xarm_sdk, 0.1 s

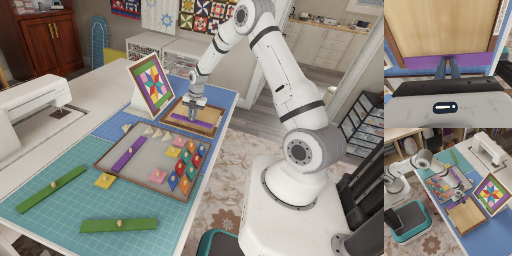R 476 -377 71, 0 0 -100, -100 -2 0, 12. Base. Camera 270 488 662, 18 -78 -59, -94 -31 12
arm.set_servo_cartesian([476.4, -377.0, 71.4, 180.0, 0.0, -88.6])
arm.set_gripper_position(90)
base.move(0.0, 0.0, 0.0)

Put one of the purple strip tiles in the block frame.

arm.set_servo_cartesian([475.2, -380.9, 59.1, 180.4, -0.4, -89.6])
arm.set_gripper_position(1)
base.move(-0.1, 0.0, 0.0)
